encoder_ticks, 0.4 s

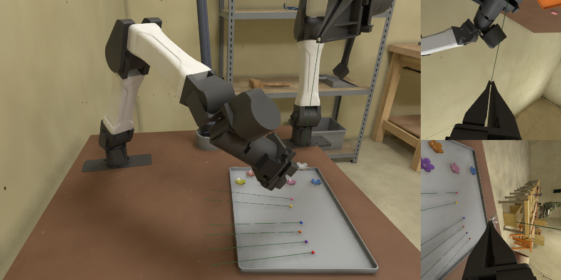R joints 32 30 83 26 48 54, 410 78 142, 7 82 -57, 7 56 82, 1. L joints 10 -13 96 14 39 -7, 406 105 385, 47 -88 -8, 88 47 2, 4. Camera 881 -198 449, -88 20 -43, 22 98 0
2406,2385,2998,2345,2599,2662,1,2166,1904,3138,2207,2486,1971,4

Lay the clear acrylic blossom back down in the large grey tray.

2406,2385,2998,2345,2599,2662,0,2166,1898,3163,2186,2486,1971,0
